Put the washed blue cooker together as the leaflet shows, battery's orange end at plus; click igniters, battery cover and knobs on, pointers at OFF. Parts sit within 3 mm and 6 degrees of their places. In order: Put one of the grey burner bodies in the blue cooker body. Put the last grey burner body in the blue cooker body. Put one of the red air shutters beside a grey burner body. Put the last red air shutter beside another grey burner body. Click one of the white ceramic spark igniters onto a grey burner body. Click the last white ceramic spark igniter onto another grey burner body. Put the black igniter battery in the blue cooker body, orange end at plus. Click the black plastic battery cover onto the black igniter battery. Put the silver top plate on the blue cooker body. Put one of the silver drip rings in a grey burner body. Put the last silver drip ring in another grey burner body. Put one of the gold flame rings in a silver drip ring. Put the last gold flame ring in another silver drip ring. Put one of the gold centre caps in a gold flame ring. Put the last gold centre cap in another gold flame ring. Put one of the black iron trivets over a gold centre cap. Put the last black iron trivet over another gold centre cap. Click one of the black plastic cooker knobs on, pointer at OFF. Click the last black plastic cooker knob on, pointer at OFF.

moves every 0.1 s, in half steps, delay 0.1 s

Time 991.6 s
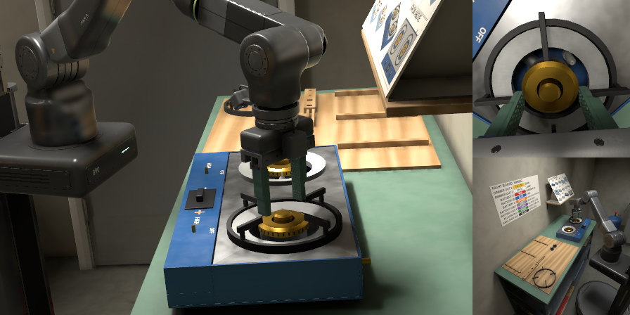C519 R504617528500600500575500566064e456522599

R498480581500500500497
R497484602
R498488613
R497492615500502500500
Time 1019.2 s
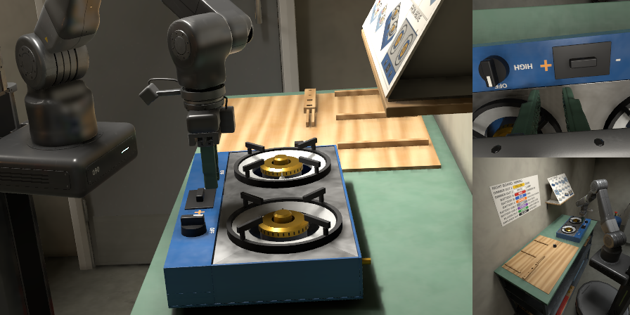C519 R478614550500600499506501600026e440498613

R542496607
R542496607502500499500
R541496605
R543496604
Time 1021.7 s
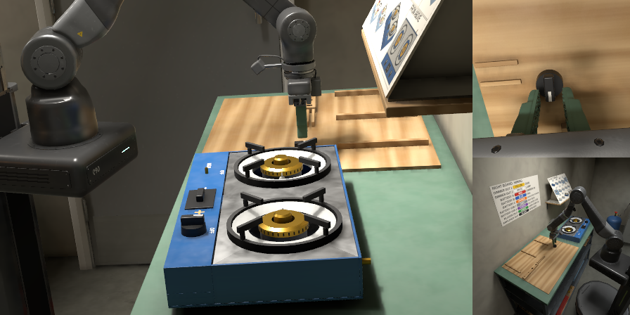C519 R521633656500600500510500600026e465502668

hold
R496498497
hold
R496500497
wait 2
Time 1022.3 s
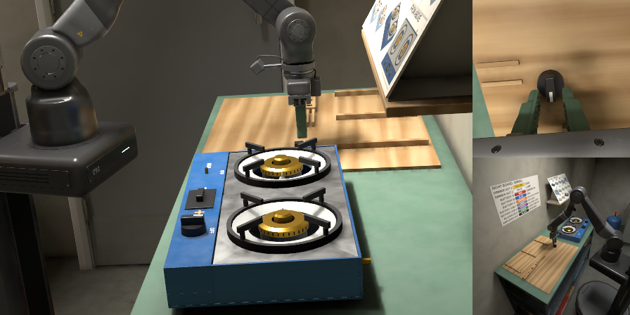C519 R521633656500600500510500600026e465502668

hold
R497510499
R497524499500498500500
R499532498
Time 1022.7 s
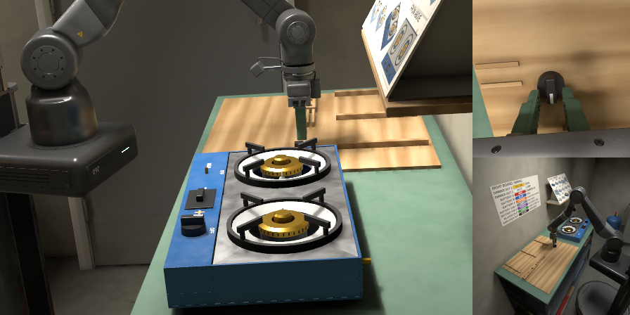C519 R521635656500600500509500600026e466502668

R500528500
R498516501
hold
hold
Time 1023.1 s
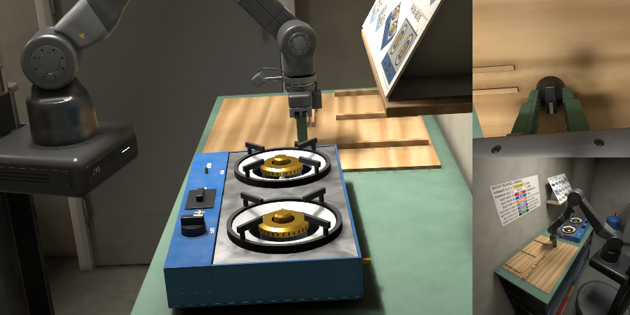C519 R521640656500600500509500600026e469505668

R497498499500500500474
hold
hold
hold
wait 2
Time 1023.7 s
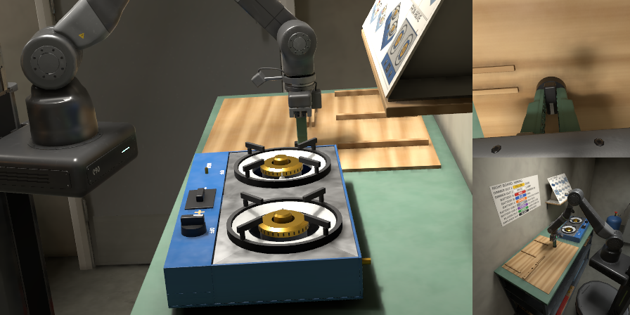C519 R521640656500600500509500600012e469505668

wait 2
R497488499
R496472497
R495446494
R489426487
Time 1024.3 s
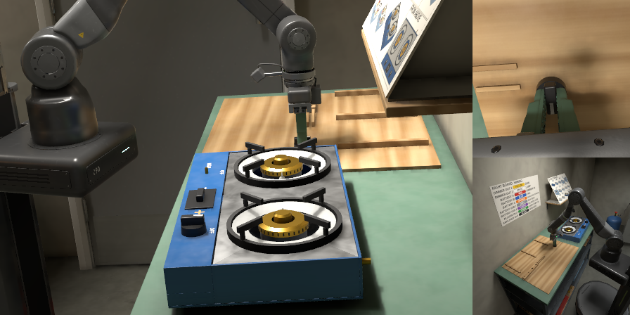C519 R521636655500600500509500600012e467504668

R478414473
R466412459
R456422444
R446438433501498502500
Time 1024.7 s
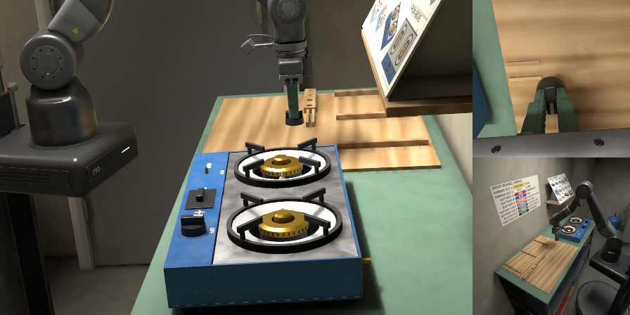C519 R516618649500600500509500600012e456494665

R440456425
R438468419
R434480417498498501500
R433488415
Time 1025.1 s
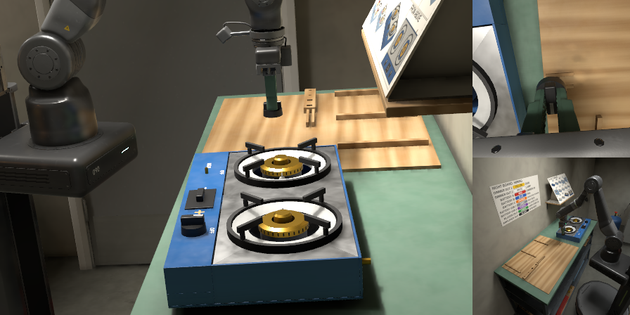C519 R504610633500600501508499600012e444486657

R433494415
R433498415500498500500
R431502416
R434506417
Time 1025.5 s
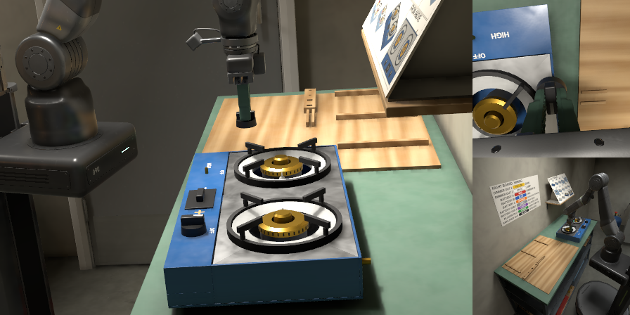C519 R490609614500600501506499600012e437483649

R434508417498498501500
R436514420
R446522431
R457526445
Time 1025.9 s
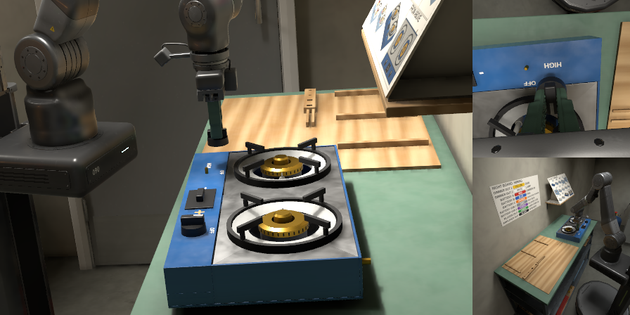C519 R477612597500600501505499600012e433483641

R472526467
R486522485
R494514496
hold
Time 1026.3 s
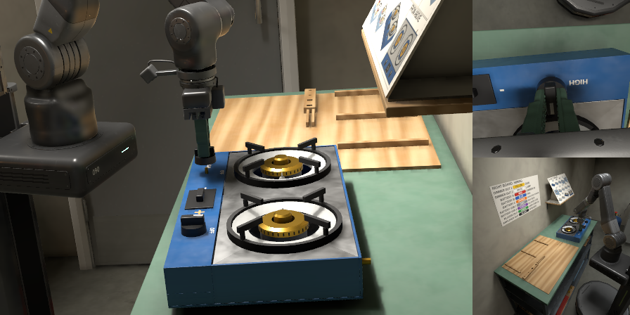C519 R472617590500600501505499600012e434485634

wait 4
R499498503
hold
R499500503
hold
hold
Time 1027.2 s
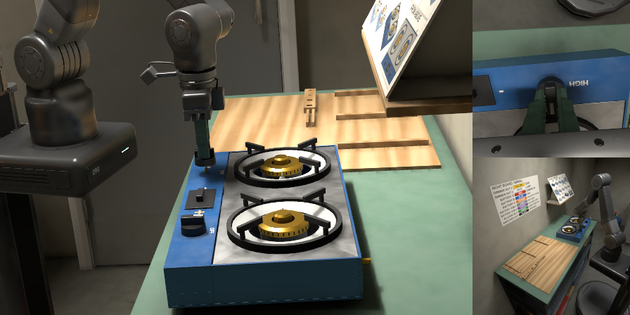C519 R472617591500600500505500600012e435486634

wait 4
R500502500
R500506500
R498508501
R498508501
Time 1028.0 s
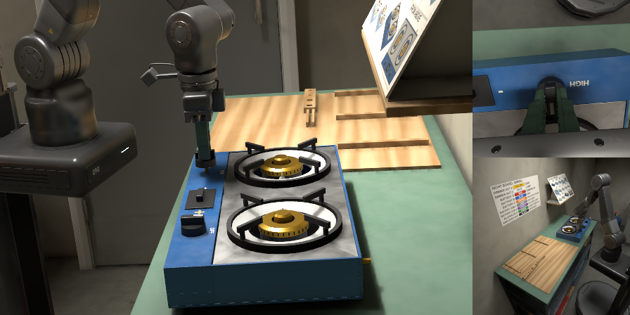C519 R472618590500600500505500600012e436486634

R498508501
R498510501
R499510503
R499506503
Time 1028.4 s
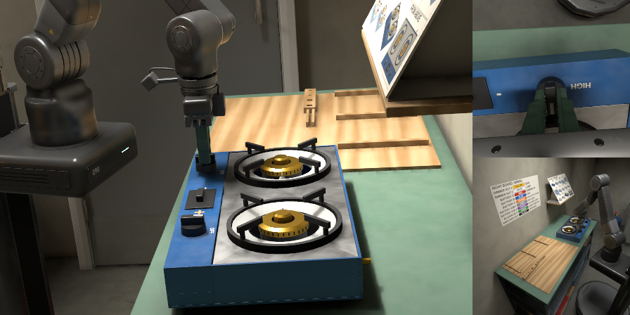C519 R472620590500600501505500600012e437487633

R498502501
hold
hold
hold
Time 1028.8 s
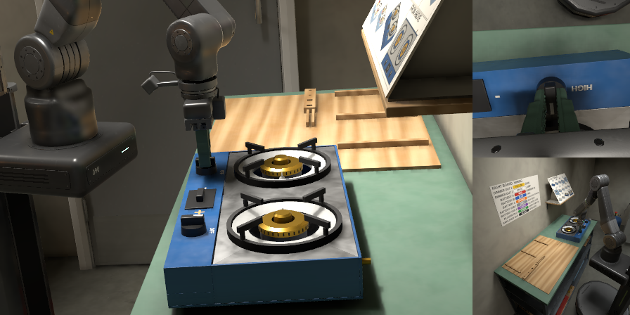C519 R472621590500600500505500600012e438488632

R499504503
R499508503
R498512501
R498516501
R498514501
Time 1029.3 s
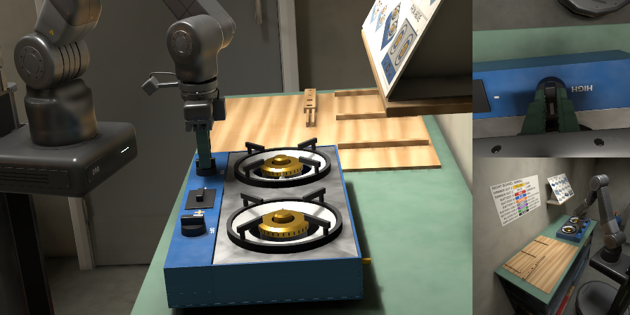C519 R472622590500600500505500600012e438488632

R499508503
R499500503
R499494503
R499492503
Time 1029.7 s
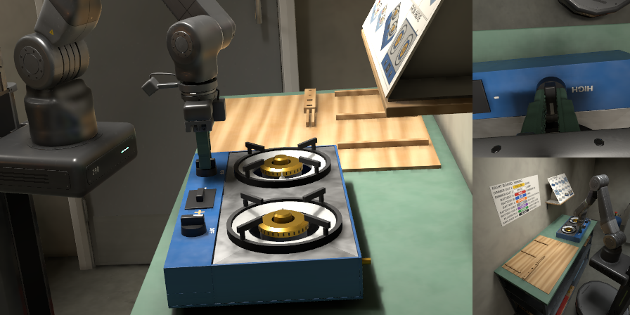C519 R472622590500600500505500600012e438488632

hold
hold
R499498503
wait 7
R499498503500500500510
hold
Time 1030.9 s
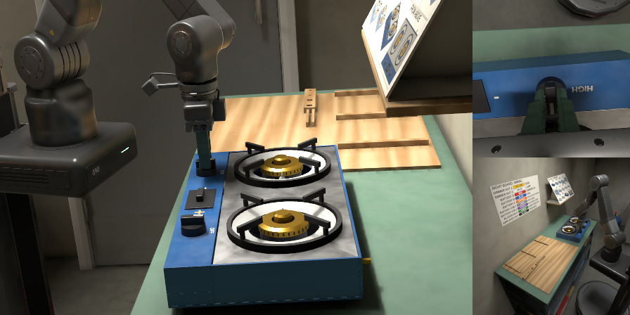C519 R472622590500600500505500600012e438488632

hold
hold
R498500501
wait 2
R498496501
R498482501
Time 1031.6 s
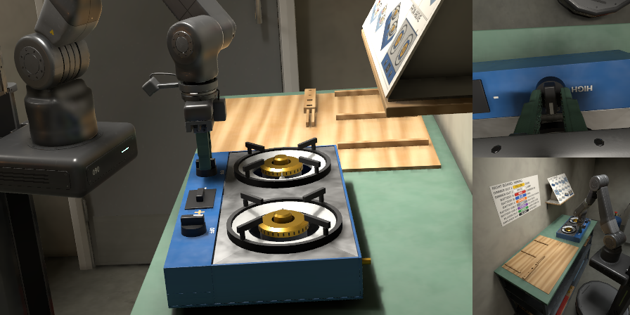C519 R472622590500600500505500600022e438488632

R497464504500500500540
R487442511500500500540
R475426521500500500540
R465414533500500500540
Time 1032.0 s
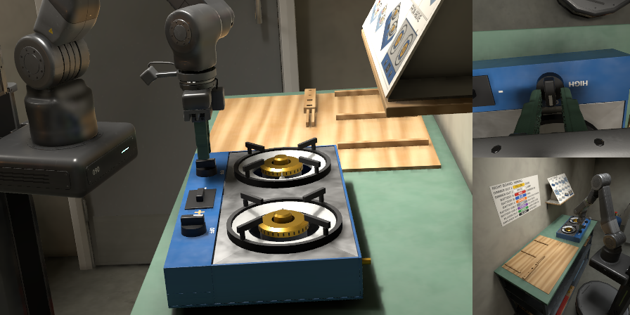C519 R471615591499600500505500600022e433485635

R459408538500500500540
R457410539
R460420536
R471442528
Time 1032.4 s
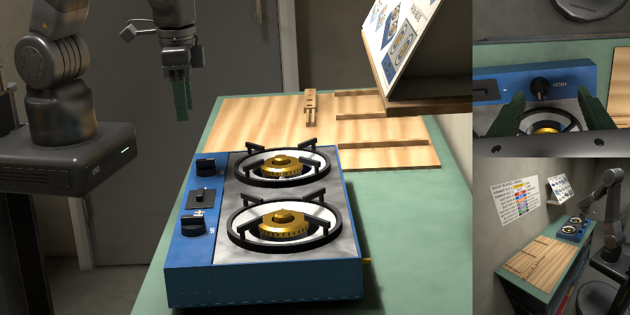C519 R463597598500600500505500600065e415476648

R484464517
R493484508
hold
hold
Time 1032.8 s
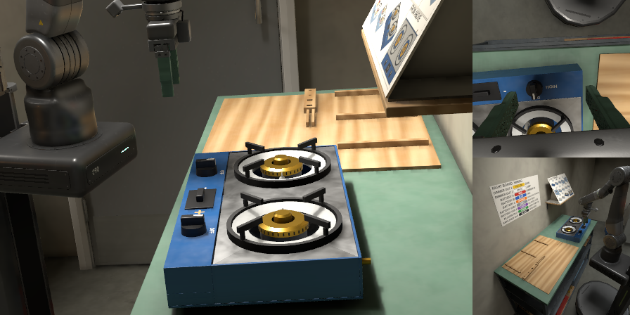C519 R459588602500600500505500600080e406474654

hold
hold
hold
hold
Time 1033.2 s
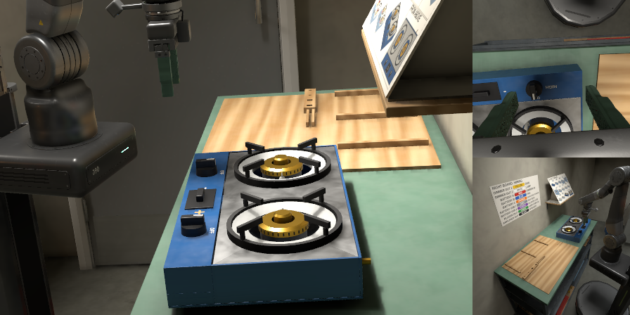C519 R459588602500600500505500600080e406474654

hold
hold
hold
hold
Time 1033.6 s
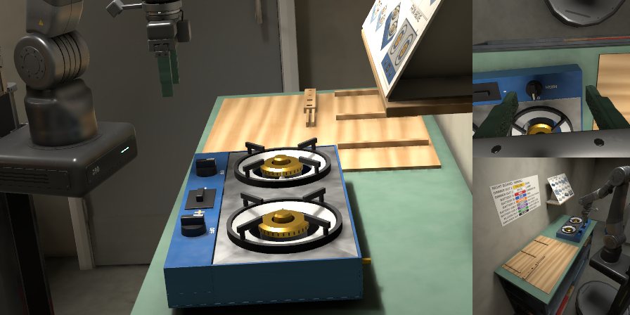C519 R459588602500600500505500600080e406474654

done
